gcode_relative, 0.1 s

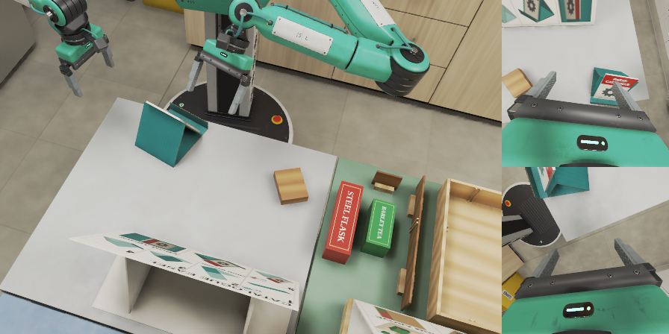R 451 -250 171, 3 9 -100, 94 -35 0, 110. L 494 60 210, 56 -26 -79, -40 -92 2, 110. Base. Camera 1236 230 1053, -56 -5 -83, -16 99 5

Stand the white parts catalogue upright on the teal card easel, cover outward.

T2 G91 G1 X0.3 Y0.6 Z0.3
